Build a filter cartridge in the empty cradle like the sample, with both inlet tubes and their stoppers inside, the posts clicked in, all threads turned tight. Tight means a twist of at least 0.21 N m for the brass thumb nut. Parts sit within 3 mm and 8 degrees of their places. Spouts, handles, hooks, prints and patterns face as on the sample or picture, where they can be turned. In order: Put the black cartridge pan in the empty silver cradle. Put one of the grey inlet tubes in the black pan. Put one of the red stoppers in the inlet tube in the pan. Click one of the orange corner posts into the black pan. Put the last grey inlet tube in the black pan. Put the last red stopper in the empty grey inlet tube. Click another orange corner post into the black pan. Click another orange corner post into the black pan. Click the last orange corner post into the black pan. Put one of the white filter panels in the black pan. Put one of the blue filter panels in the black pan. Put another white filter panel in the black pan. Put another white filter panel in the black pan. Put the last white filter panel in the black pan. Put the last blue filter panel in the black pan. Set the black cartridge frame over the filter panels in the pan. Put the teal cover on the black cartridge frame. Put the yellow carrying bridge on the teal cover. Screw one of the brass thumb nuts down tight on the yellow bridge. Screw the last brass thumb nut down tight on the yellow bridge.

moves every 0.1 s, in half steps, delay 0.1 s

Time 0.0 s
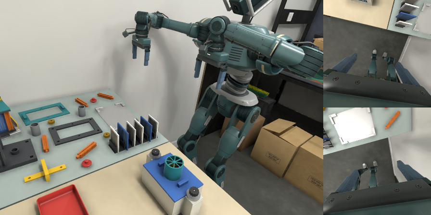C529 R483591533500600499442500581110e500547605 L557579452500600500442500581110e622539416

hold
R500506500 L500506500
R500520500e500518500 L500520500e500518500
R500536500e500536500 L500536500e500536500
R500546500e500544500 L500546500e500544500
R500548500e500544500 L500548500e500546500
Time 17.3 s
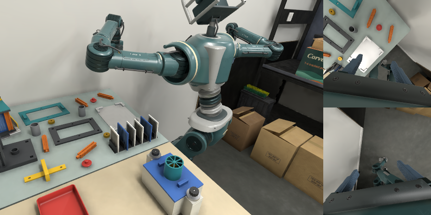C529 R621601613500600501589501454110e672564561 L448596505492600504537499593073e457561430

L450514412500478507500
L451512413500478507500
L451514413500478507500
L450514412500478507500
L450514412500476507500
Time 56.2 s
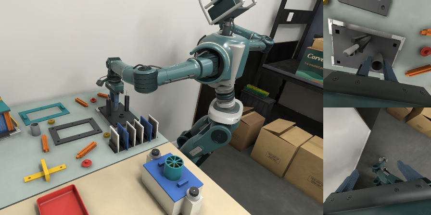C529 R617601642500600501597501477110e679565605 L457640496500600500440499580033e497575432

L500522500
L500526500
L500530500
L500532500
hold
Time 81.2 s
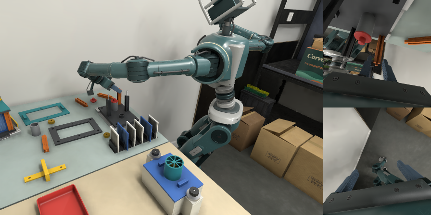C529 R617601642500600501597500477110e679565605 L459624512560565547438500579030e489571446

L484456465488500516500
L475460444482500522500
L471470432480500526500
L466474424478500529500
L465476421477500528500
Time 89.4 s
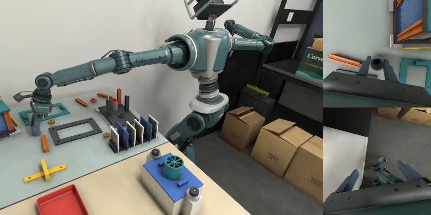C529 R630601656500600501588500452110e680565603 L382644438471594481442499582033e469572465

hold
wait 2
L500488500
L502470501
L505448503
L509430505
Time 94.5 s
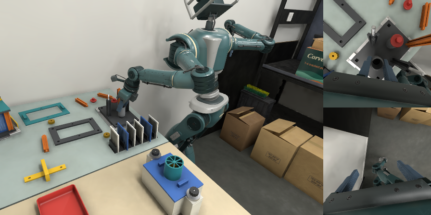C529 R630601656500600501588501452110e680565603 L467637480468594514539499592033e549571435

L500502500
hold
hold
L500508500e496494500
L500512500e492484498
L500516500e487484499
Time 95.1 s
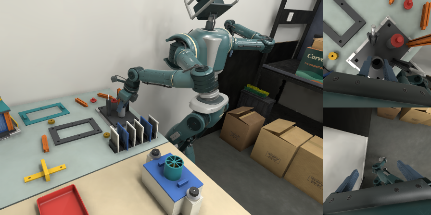C529 R630601656500600501588500452110e680565603 L467638480468594514539499592033e548569435

L500520500e488484497
L498522499e488488497
L498522499e485490498
L500522500e485490498
L500528500e486490496
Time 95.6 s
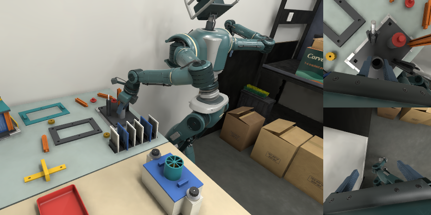C529 R630601656500600501588501452110e680565603 L467640480467593515539499592033e546564435

Le485496498
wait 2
L500528500
L500526500
L500516500e485490498
L500504500e478470501
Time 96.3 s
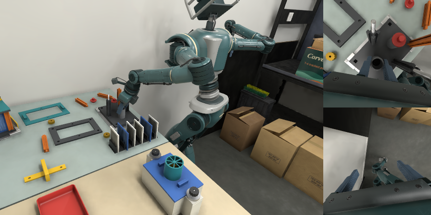C529 R630601656500600501588501452110e680565603 L467640480466593515539500592033e545561435

L500502500
L500502500499500497513
hold
hold
hold
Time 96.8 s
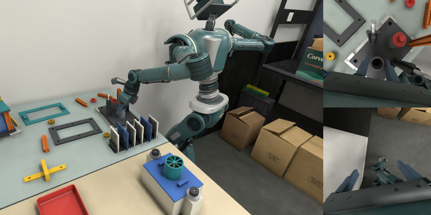C529 R630601656500600501588500452110e680565603 L467640480468594514539499592046e543559435

hold
hold
L500486500e495480504
L500470500
L500456500498500499500
L500442500496500495500
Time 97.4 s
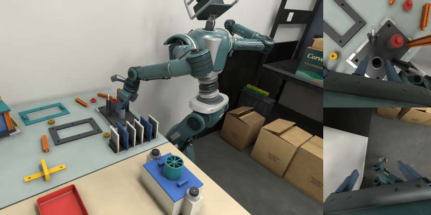C529 R630601656500600501588500452110e680565603 L467636480468594514539499592046e544555435

L498428503494500490500e498478503
L496418507495500485500e485482503
L491414515493500484500e465480500
L485418526491500483500e440482499
L474428540492500482500
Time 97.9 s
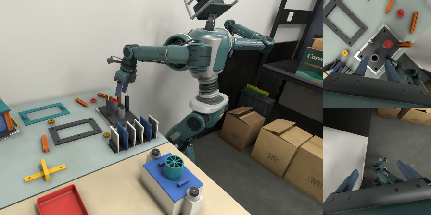C529 R630601656500600501588501452110e680565603 L465612484480598508539500592046e537548436

L465442551492500482500
L460462560493500484500
L458482563495500485500
L462502557495500485500
L468516546495500488500
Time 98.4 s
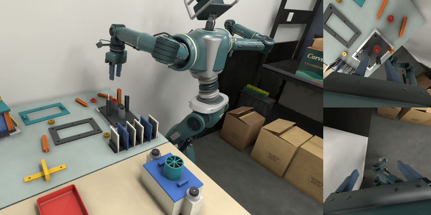C529 R630601656500600501588500452110e680565603 L455603499496600502539500592046e506549440

L479518532497500494500
L490512517498500496500
L496506507
hold
hold
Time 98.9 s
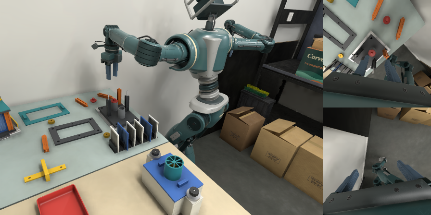C529 R630601656500600501588500452110e680565603 L452606504500600500539500592046e497553443

hold
B500501501
B502503502
B503503503
hold
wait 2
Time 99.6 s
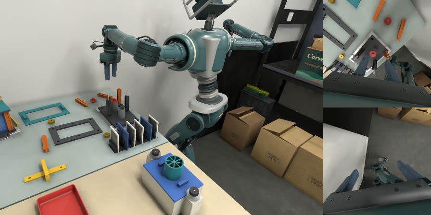C529 R628601656500600501588500453110e678565604 L451606503500600500539500592046e497553442

hold
hold
L489508507
L475516515
L461530523500502500500
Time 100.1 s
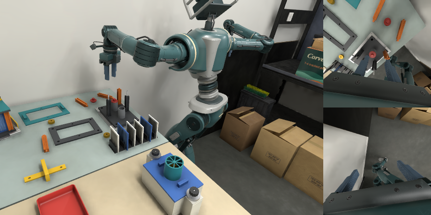C529 R628601656500600501588501453110e678565604 L449608504500600500539500592046e494555443

L451542527500502500487
L447550531
L444556532500502500500
L447562531
L447564531501502503500
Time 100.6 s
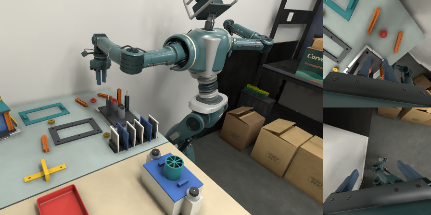C529 R628601656500600501588500453110e678565604 L435622512501600500540500592033e479568452

L450560529
L454558526499502502500
L462552522
L469544517
L481528509
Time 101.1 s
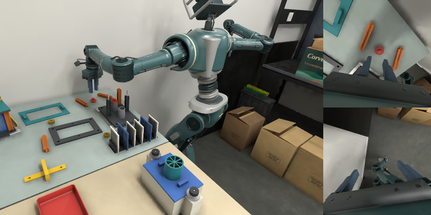C529 R628601656500600501588500453110e678565604 L423637519500600499541500591033e471580461

L490518506
L495508504
L499502502
hold
hold
hold
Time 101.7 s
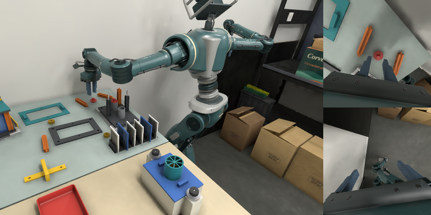C529 R628601656500600501588500453110e678565604 L422640520500600500542500591033e471581462

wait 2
L502508501501502498500
L503516502
L505524503501500498500
L504528505
L502532504
L502534501501500498500
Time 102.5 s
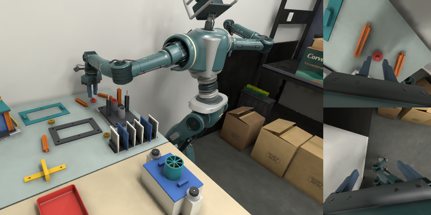C529 R628601656500600501588500453110e678565604 L423645521501600500542499591033e471583463

L502526501
L500514500
L500506500
hold
L500502500500500500467
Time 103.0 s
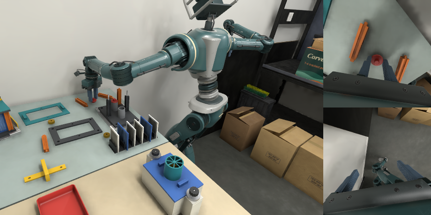C529 R628601656500600501588501453110e678565604 L423650521502600501542499591033e471584463

hold
hold
hold
hold
hold
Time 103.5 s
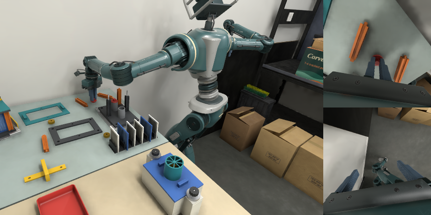C529 R628601656500600501588501453110e678565604 L423650521502600501542499591013e471584463

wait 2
L502492497
L510478492
L519458483
L531446474
L542440464
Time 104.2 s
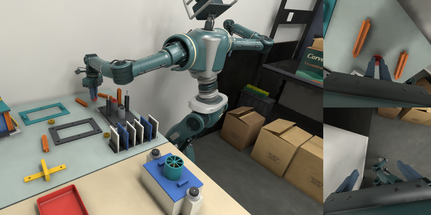C529 R628601656500600501588500453110e678565604 L426644518501600501542499591013e474578458

L550440455
L555440451500498500500
L558440448
L561444448e567424461
L562448446498500499500e577426464
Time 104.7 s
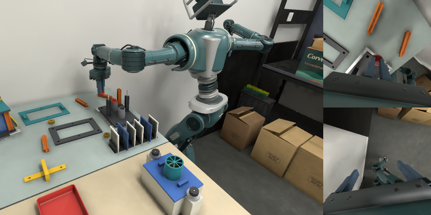C529 R628601656500600501588500453110e678565604 L440627505501600501541499591013e489557446

L565452441e587426470
L568460440e597432474
L568474440500498500500e599446482
L566492439
L559516447
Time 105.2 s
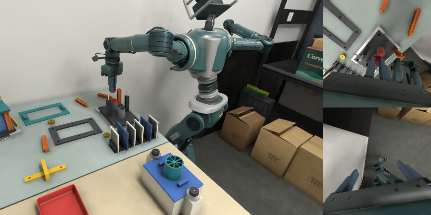C529 R628601656500600501588500453110e678565604 L457617491500600500540500591013e510542440

L549536457
L532550470498498499500
L516552484
L507540492
L502524497
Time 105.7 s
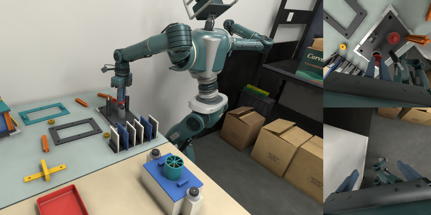C529 R628601656500600501588500453110e678565604 L468627481500600500539500592013e522537440

L501510498
hold
hold
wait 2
L499500502
hold
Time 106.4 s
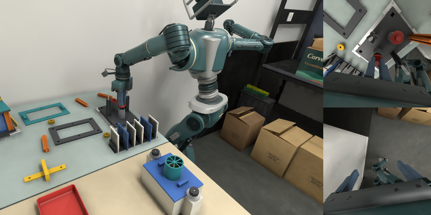C529 R628601656500600501588500453110e678565604 L469630480500600500539500592013e521538440

hold
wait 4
L497506501502500501500
L496510500503498499500
L497510498503498499500
L498508499
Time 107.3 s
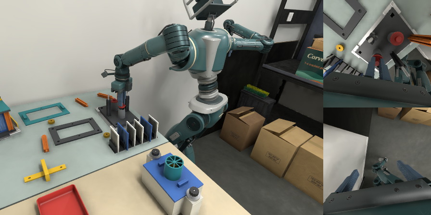C529 R628601656500600501588500453110e678565604 L468631480501600501539499592013e520538440

L500508500
L500508500
L500508500
L500508500
L500512500
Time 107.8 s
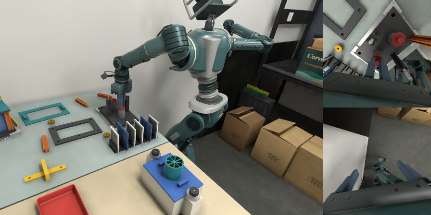C529 R628601656500600501588501453110e678565604 L468633480500600501538499592013e519539440

L500514500
hold
hold
hold
L500510500
L500514500
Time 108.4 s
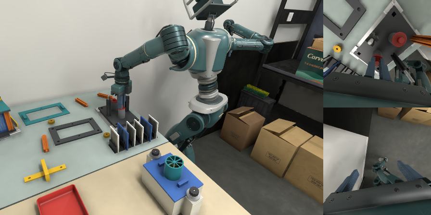C529 R628601656500600501588501453110e678565604 L468634480500600501538499592013e518539440

L497518501
L497522501
L497528501
L497534501
hold
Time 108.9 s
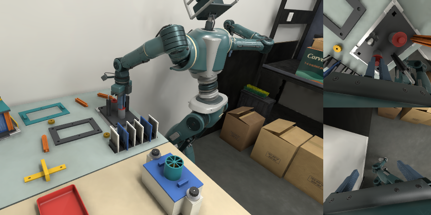C529 R629601656500600501588501453110e678565604 L468634480500600501538499592013e517539440

hold
hold
L497520501
L498506499
L499504502
L499502502500500500512
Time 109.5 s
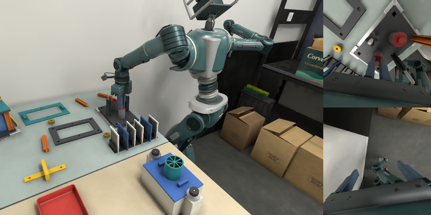C529 R628601656500600501588501453110e678565604 L468634480501600501538499592013e518539440

hold
hold
hold
hold
hold
L499492497
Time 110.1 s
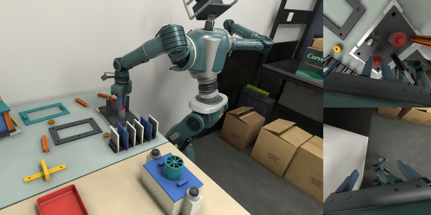C529 R628601656500600501588500453110e678565604 L468634480501600501538499592025e518539440

L499480497499500502500
L500476500
L502482501e511502497
L500490500498500499500
hold
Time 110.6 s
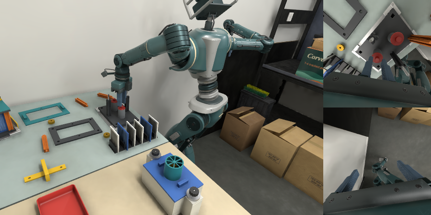C529 R628601656500600501588500453110e678565604 L468630480500600500538500592025e521538440

hold
hold
hold
Le495482509
Le489464519
Le486458524
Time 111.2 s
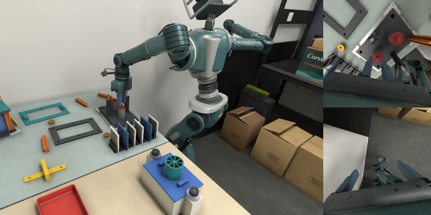C529 R628601656500600501588501453110e678565604 L468630480500600500538500592025e519534442

Le484456528
Le483458529
L500500500500502500500e484462528
Le490476517
hold
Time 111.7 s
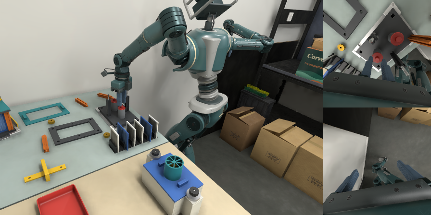C529 R628601656500600501588500453110e678565604 L468630480500600500539500592025e515525448

hold
L497482505505496499500
L492464514510492494500e524514484
L480452526515488490500e517538471
L469448540520486486511e496556467
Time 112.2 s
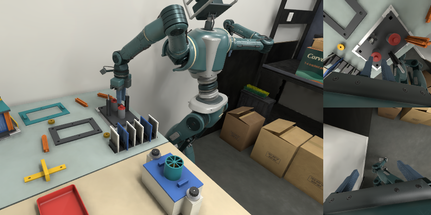C529 R628601656500600501588500453110e678565604 L467624482503600505535494594025e518528445

L458454556522484483500e462558478
L447464571524486479500e431552492
L441480577525490478500
L439492580524492475500
L438502582521496473500
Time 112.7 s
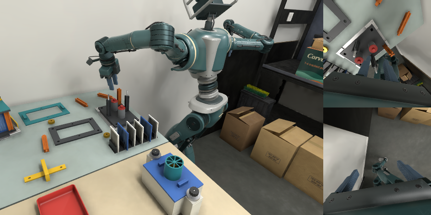C529 R628601656500600501588500453110e678565604 L453614500519594528520468593036e500544443

L438512582519502472500
L440522578513508475500
L442530575504514477500
L444540571492518486500
L447548566482518499500e427594608
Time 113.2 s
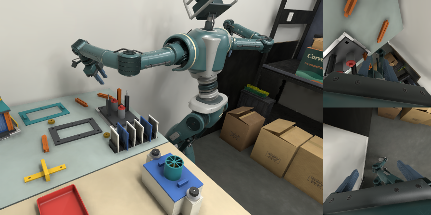C529 R628601656500600501588501453110e678565604 L437619521544583535516454587036e472580461

L452556562478516510500
L457560553477510519500
L466562542480506523500
L474556531485504521500
L487540518491502515500
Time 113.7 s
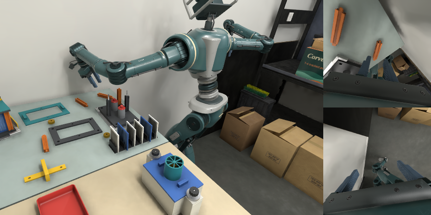C529 R628601656500600501588500453110e678565604 L426633535538591515529473592036e463589478

L495524509497500510500
L498512503
L498504499499500502500
hold
hold
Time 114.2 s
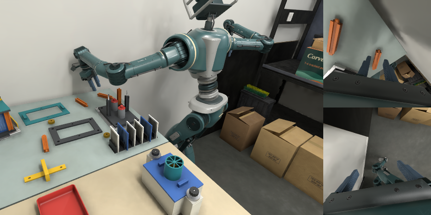C529 R628601656500600501588500453110e678565604 L424639537531594511532479593036e463591480

hold
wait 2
L503504502
L507510504
L509516505
L510520506
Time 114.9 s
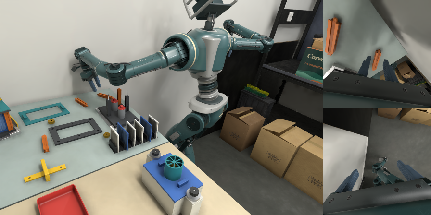C529 R628601656500600501588500453110e678565604 L425641538531594511532479593036e463591480

L513526505501498498500
L513530505
L511532504
L510530503
L507520504
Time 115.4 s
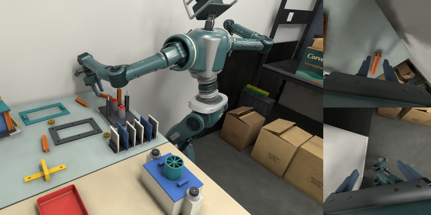C529 R628601656500600501588500453110e678565604 L429649539532594511531479593036e464594479

L503512502
hold
hold
L500500500500500500465
hold
hold
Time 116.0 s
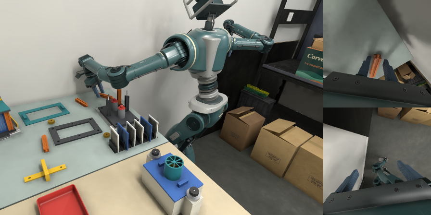C529 R628601656500600501588500453110e678565604 L429651540532594511531479593026e464595479

hold
hold
hold
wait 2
L505486499
L514468496
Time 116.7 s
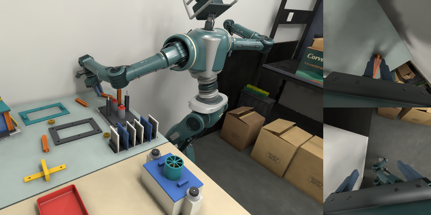C529 R628601656500600501588500453110e678565604 L430650539532594511531479593017e465594479

L526452492
L540440491
L551432488
L560428489
L564428489
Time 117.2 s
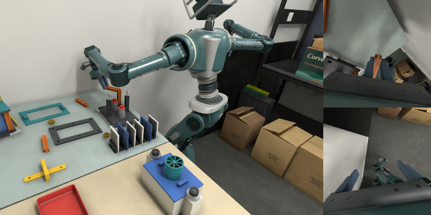C529 R628601656500600501588500453110e678565604 L439635537531594511531479593017e467589471

L567430489
L569430490
L568430491
L565436492
L563442491
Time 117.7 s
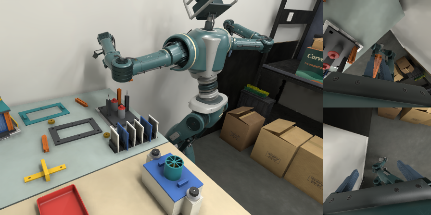C529 R628601656500600501588500453110e678565604 L459614534531594511531479593017e472577460

L556450491
L548462493
L533476496
L520486498500500500500
hold
